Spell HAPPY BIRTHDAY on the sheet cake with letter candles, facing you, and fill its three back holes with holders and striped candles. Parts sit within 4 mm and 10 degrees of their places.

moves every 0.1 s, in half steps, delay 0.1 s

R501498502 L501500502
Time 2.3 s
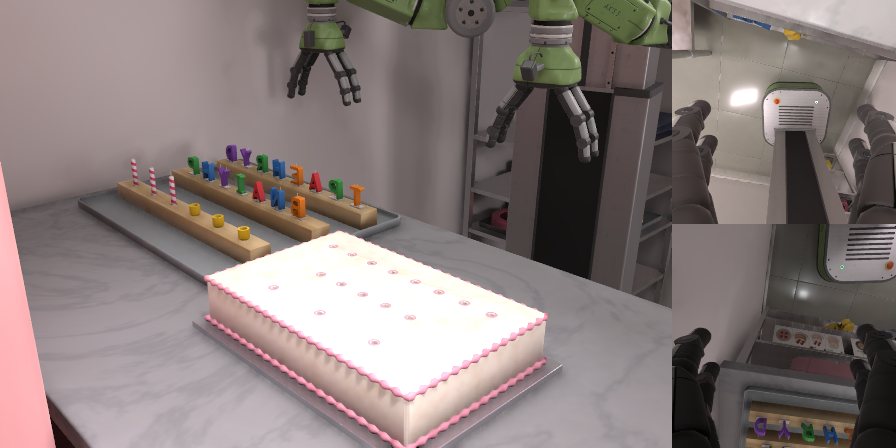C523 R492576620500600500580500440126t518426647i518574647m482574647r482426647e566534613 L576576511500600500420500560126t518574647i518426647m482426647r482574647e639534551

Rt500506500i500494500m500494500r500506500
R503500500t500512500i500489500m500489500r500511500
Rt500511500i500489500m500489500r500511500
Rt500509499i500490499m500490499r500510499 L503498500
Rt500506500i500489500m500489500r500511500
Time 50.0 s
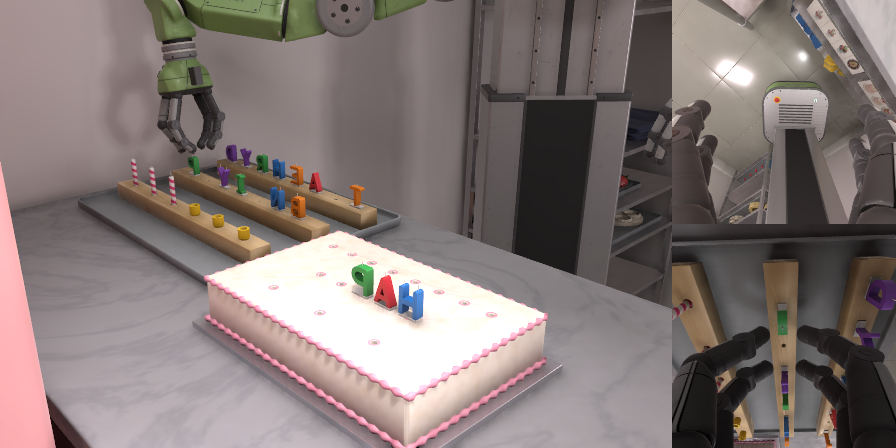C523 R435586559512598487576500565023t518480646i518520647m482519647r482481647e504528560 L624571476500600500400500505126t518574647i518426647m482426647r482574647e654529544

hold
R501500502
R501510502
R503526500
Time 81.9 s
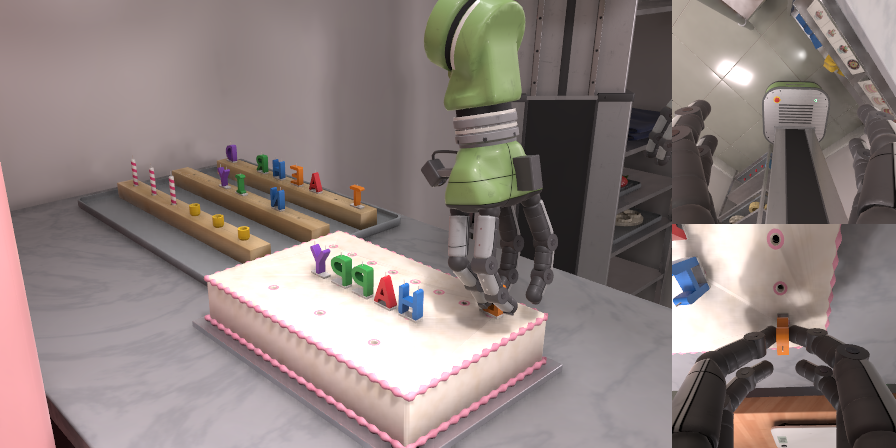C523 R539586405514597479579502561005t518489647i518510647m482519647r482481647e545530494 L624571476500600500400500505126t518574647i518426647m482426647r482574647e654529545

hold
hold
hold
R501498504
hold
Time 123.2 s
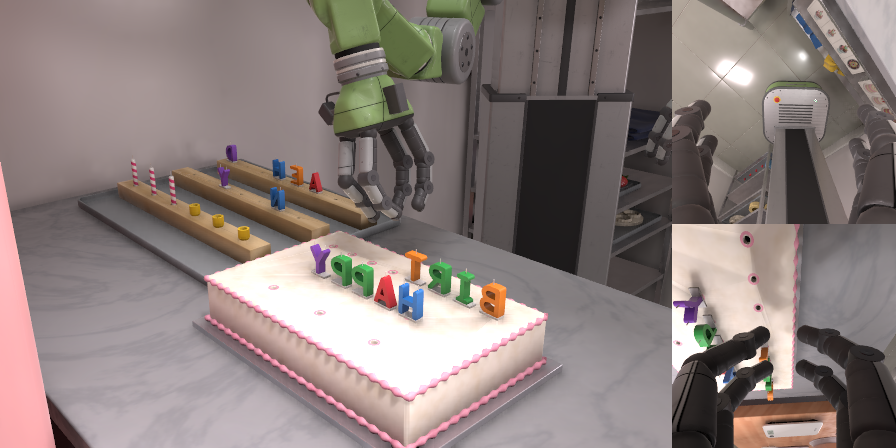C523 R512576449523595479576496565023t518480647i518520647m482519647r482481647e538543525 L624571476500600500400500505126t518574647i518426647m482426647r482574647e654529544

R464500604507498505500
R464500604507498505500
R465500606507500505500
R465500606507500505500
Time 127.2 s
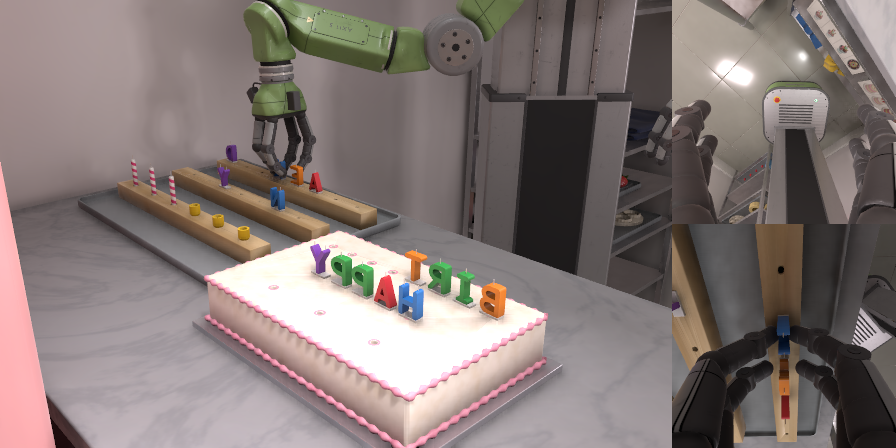C523 R475595550505600493576500565006t518489647i518511647m482519647r482481647e548543554 L624571476500600500400500505126t518574647i518426647m482426647r482574647e654529544

Rt500508497i500487495
Rt500509496i500487494
hold
hold
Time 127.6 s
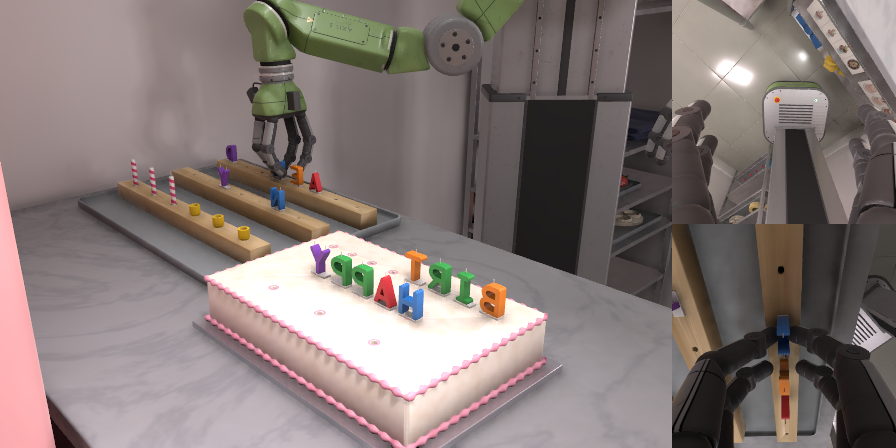C523 R475595550505600493576500565005t518489647i518511647m482519647r482481647e548543554 L624571476500600500400500505126t518574647i518426647m482426647r482574647e654529544

R501490502
R501478502
R503466500
R503456500
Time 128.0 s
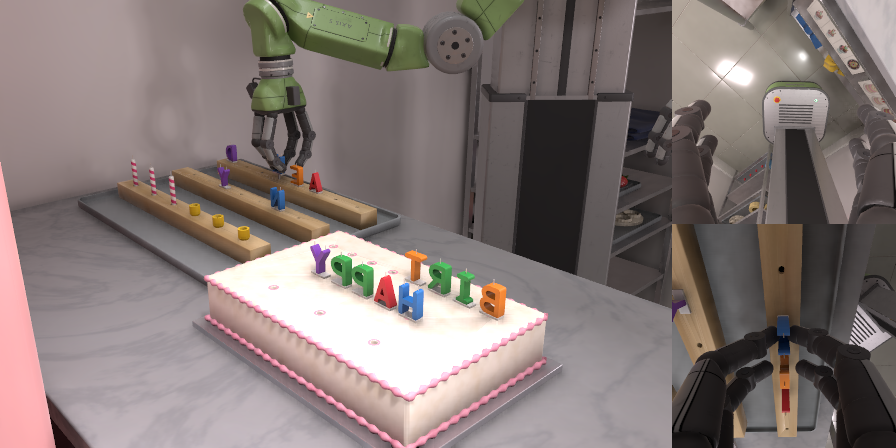C523 R475591550505600493576501565005t518490647i518511647m482519647r482481647e548542554 L624571476500600500400500505126t518574647i518426647m482426647r482574647e654529544

R502436499
R504418492
R511426463
R517446429
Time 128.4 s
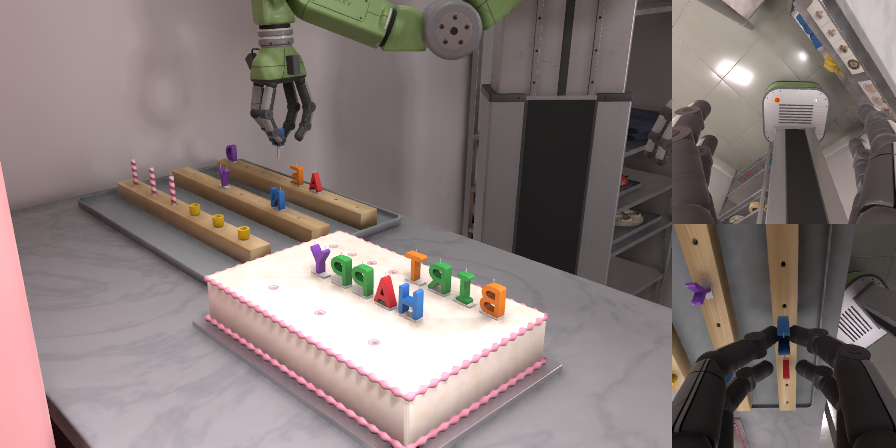C523 R476576547505600493576501565005t518490647i518511647m482519647r482481647e547535554 L624571476500600500400500505126t518574647i518426647m482426647r482574647e654529544

R522464407
R526478396
R527484395
R529484396
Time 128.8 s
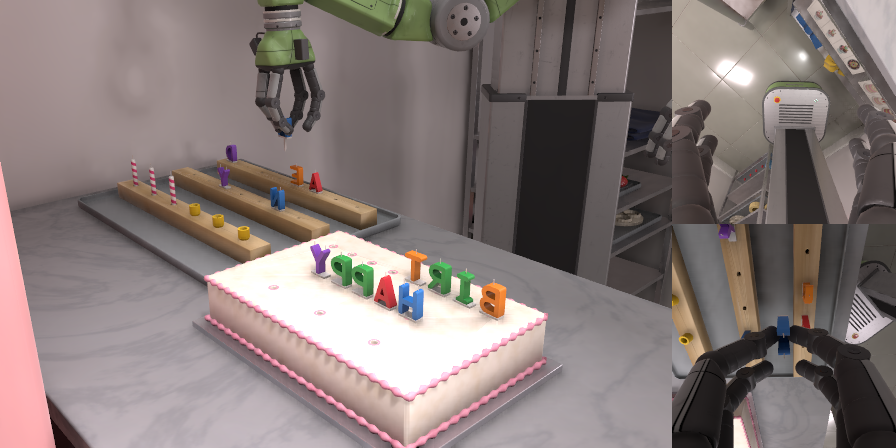C523 R481571526505600494576500565005t518490647i518511647m482519647r482481647e547533551 L624571476500600500400500505126t518574647i518426647m482426647r482574647e654529544

R529486396
R531488396
R531490396
R534494397
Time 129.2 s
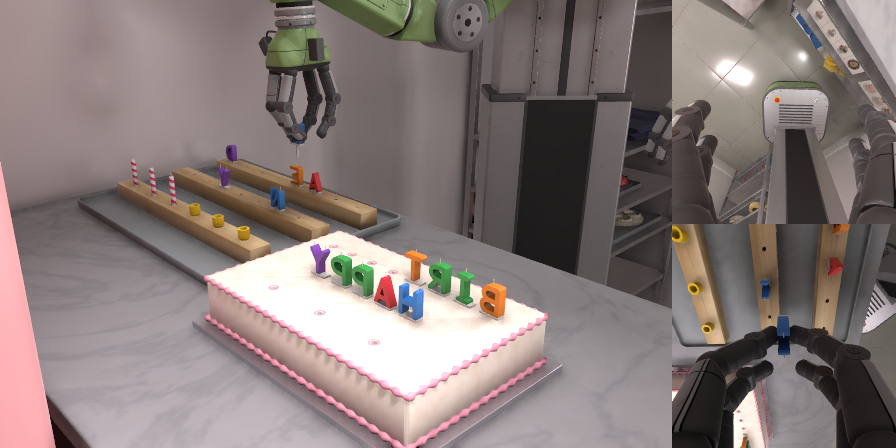C523 R487568504505600494576500565005t518490647i518511647m482519647r482481647e545533546 L624571476500600500400500505126t518574647i518426647m482426647r482574647e654529544

R534496397
R536498398
R537498397
R538498399
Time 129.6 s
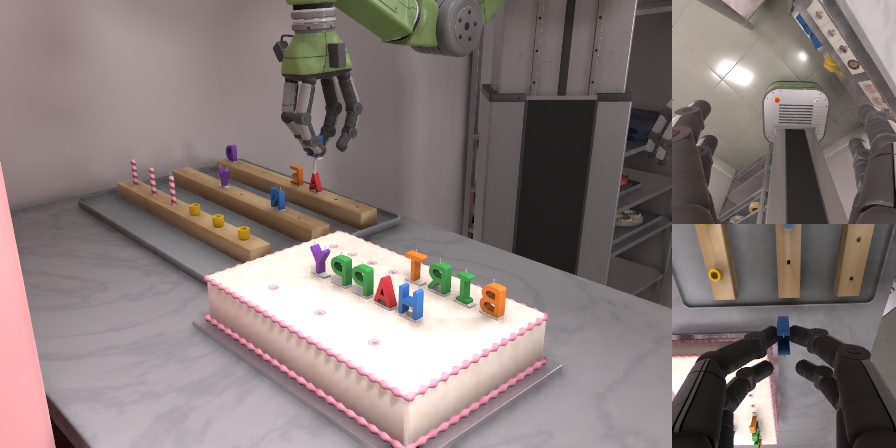C523 R495568482505600494576500565005t518490647i518511647m482519647r482481647e541534537 L624571476500600500400500505126t518574647i518426647m482426647r482574647e654529544

R538498399497498500500
R540498397
R541498399
R542496400
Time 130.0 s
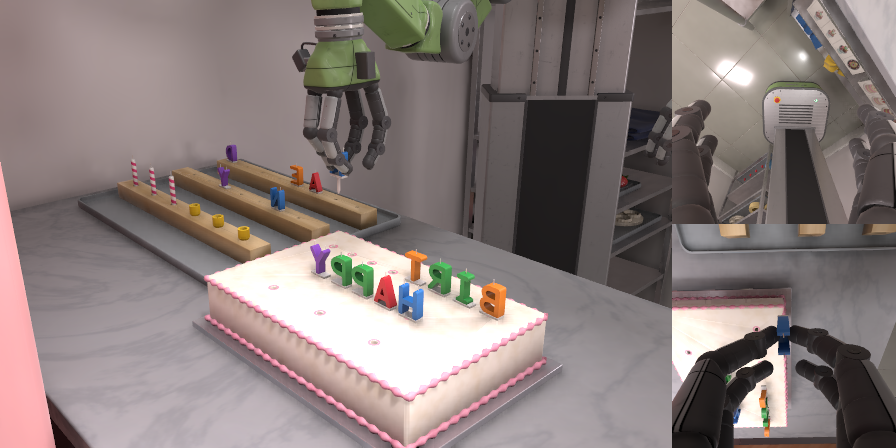C523 R503568460505600494575500566005t518490647i518511647m482519647r482481647e538535524 L624571476500600500400500505126t518574647i518426647m482426647r482574647e654529544

R544496402
R544498402
R543508405
R541518414
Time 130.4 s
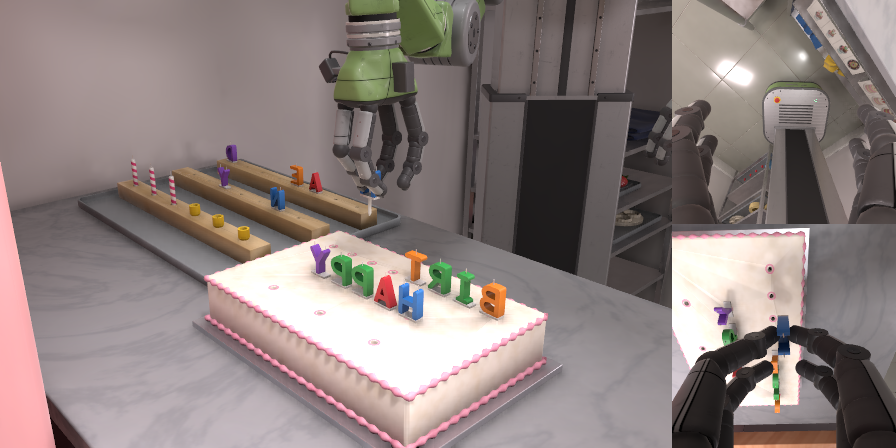C523 R513569439505600494575500566005t518490647i518511647m482519647r482481647e538533509 L624571476500600500400500505126t518574647i518426647m482426647r482574647e654529545

R531534441
R519542469
R510530490
hold
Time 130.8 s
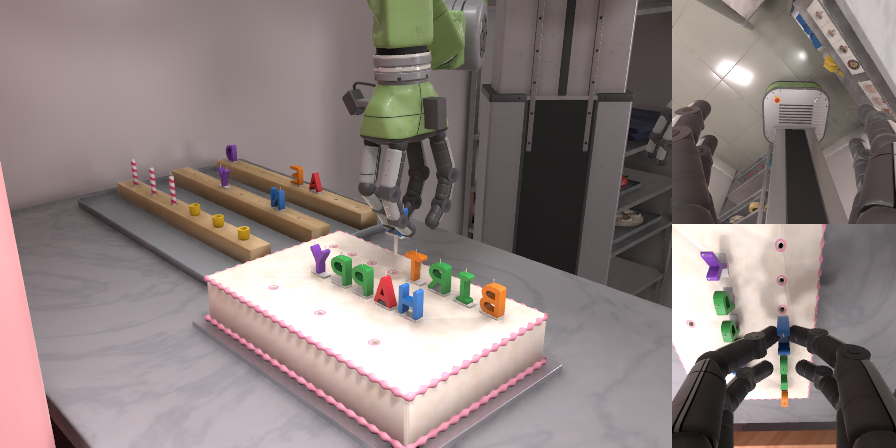C523 R517576430505600494575500566005t518490647i518511647m482519647r482481647e539534504 L624571476500600500400500505126t518574647i518426647m482426647r482574647e654529545

Re502466506
hold
hold
R498502501
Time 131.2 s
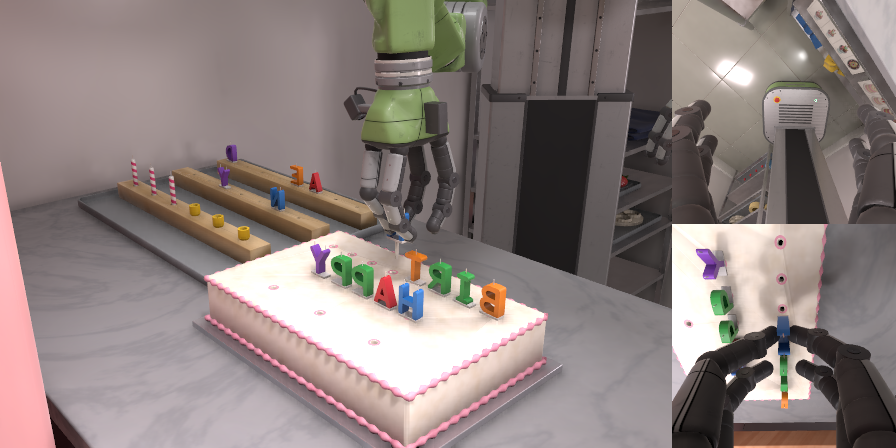C523 R517576430505600493575500566005t518490647i518511647m482519647r482481647e539535504 L624571476500600500400500505126t518574647i518426647m482426647r482574647e654529545

R497506505502500499500
R495508507
R497508505502502499500
R499508506
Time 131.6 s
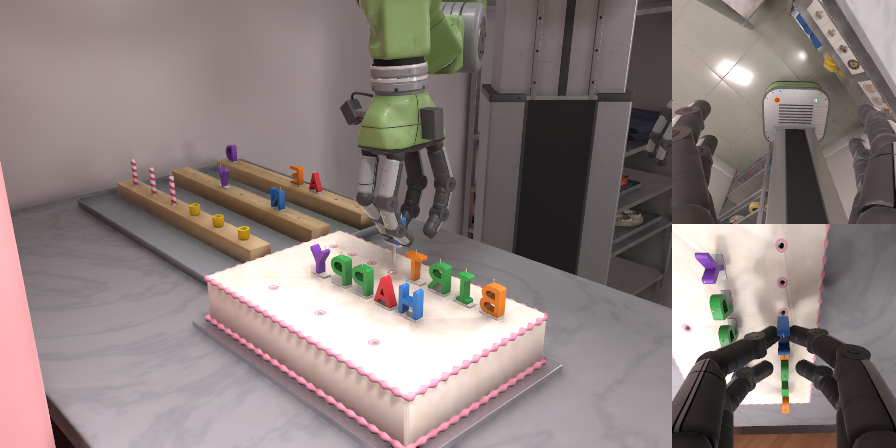C523 R516578431506600494576499565005t518490647i518511647m482519647r482481647e539535504 L624571476500600500400500505126t518574647i518426647m482426647r482574647e654529545

R501510504
R501510502
R501510502
R501510502
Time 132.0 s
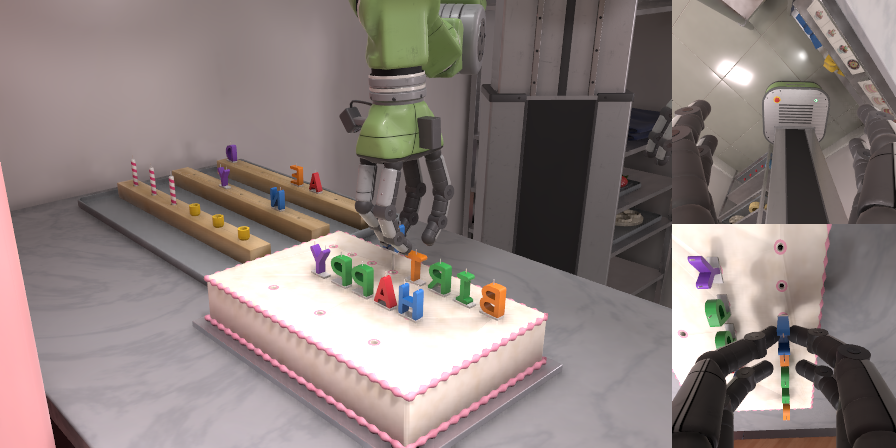C523 R516581431506600495576499565005t518490647i518511647m482519647r482481647e539536505 L624571476500600500400500505126t518574647i518426647m482426647r482574647e654529545

R503510503
R503508503
R501510502
R501510502
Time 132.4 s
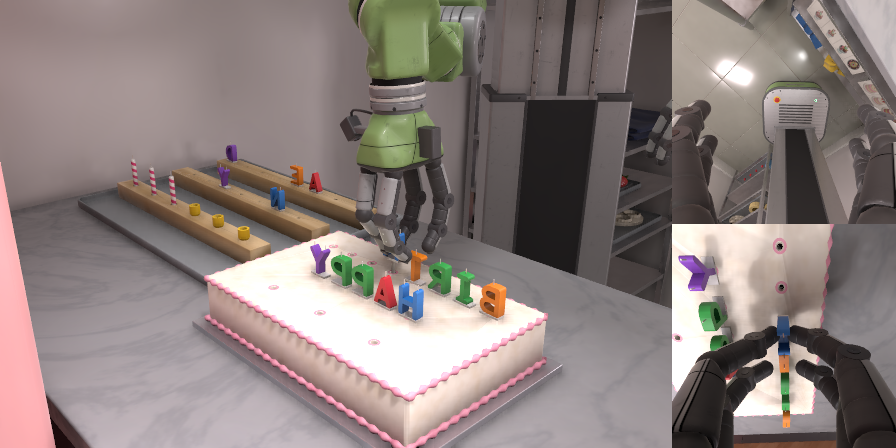C523 R516583431506600495576499565005t518490647i518511647m482519647r482481647e539536505 L624571476500600500400500505126t518574647i518426647m482426647r482574647e654529545

R501510502
R500510503
R500508503
R501508502
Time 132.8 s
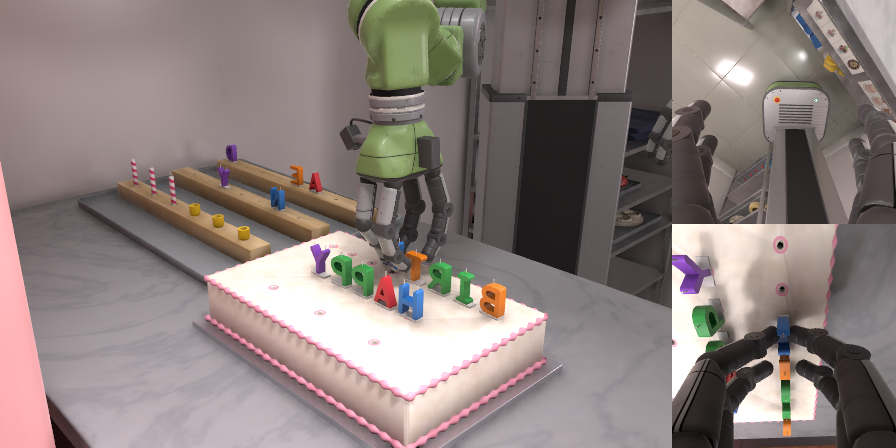C523 R516586431506600495576499565005t518490647i518511647m482519647r482481647e539537505 L624571476500600500400500505126t518574647i518426647m482426647r482574647e654529545

hold
R503500503
hold
hold
Rt500492500i500508500
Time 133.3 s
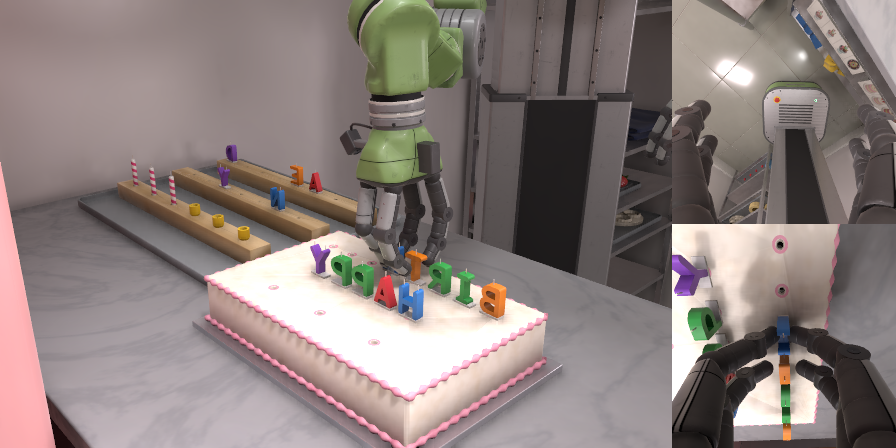C523 R516587431506600495576499565005t518490647i518511647m482519647r482481647e539537506 L624571476500600500400500505126t518574647i518426647m482426647r482574647e654529545

Rt500489498i500506499
Rt500491497i500506499
Rt500492500i500507500
Rt500498502i500504501
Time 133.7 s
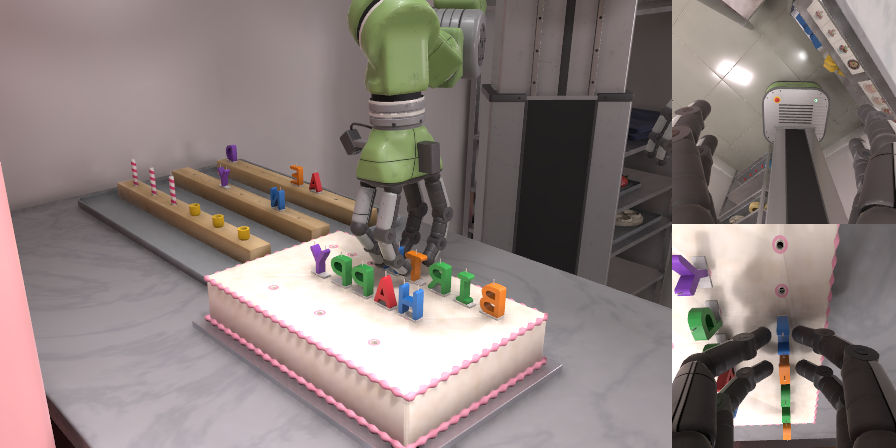C523 R516587431506600495576499565021t518480644i518516646m482519647r482481647e539537506 L624571476500600500400500505126t518574647i518426647m482426647r482574647e654529545

Rt500501502
Rt500503501
hold
hold
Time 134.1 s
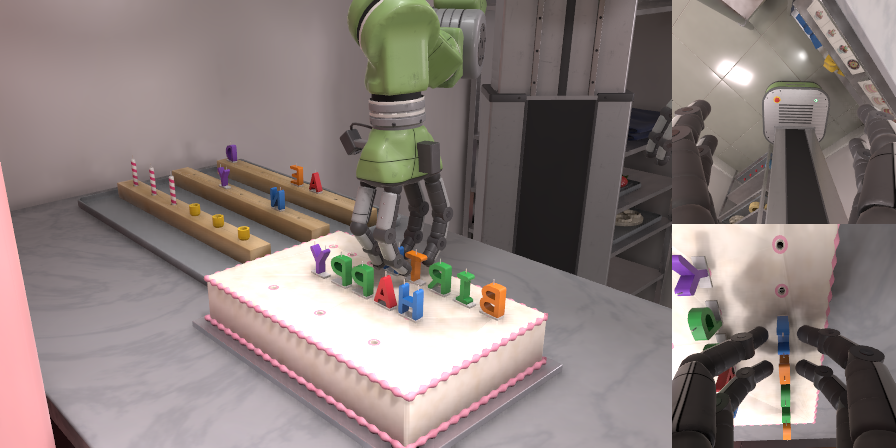C523 R516587431506600495576499565024t518480647i518520647m482519647r482481647e539537506 L624571476500600500400500505126t518574647i518426647m482426647r482574647e654529545

hold
R499468506
R496442514
R483446548
